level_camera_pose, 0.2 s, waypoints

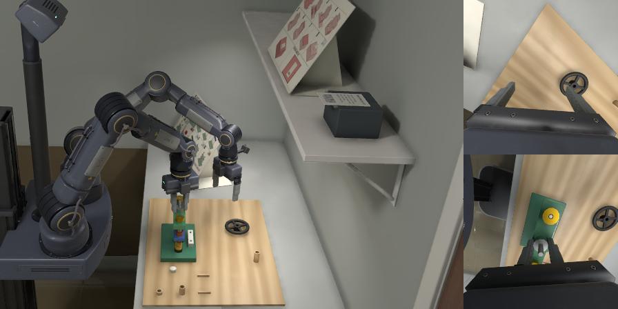R -93 1029 1559, 0 100 0, 89 0 45, 28. L 59 1079 1765, 0 100 0, 63 0 -78, 105. Base. Camera 1190, 4 47 88, 100 -8 0
R477757640500600500589500545028 L515770691500600500563500422105 B500500500

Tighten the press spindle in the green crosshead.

R477757640500600500590500544043
